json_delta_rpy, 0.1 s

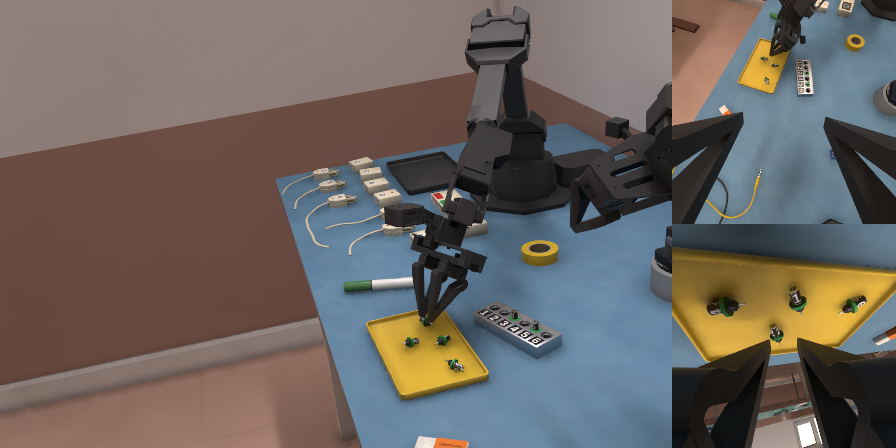R 405 -12 54, 51 30 -81, -25 95 19, 22. L 270 249 279, 21 -59 -78, -95 -30 -3, 66. Camera 627 898 614, -11 -91 -40, -97 18 -14

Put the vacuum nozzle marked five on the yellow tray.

{"right": {"position": {"x": -13.1, "y": 4.5, "z": 6.8}, "rotation": {"roll": 6.8, "pitch": 6.3, "yaw": -5.0}}}
